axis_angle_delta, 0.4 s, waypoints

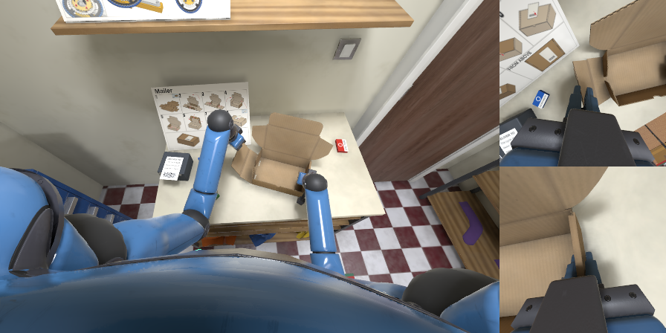R 528 -184 26, 53 -7 -84, -15 -99 -1, 14. L 565 134 170, 32 -13 -94, -54 -84 -7, 10. Base. Head 8 60. Camera 104 22 824, 49 6 -87, 14 -99 1

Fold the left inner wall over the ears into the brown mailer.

right position: 0.2 -0.1 -0.2; rotation: -0.41 -0.88 -0.24 1.8; gripper: 0.0
left position: 1.7 4.2 -4.6; rotation: -0.26 -0.25 0.93 25.5
base: 0.0 0.0 0.0
head: -0.1 0.0
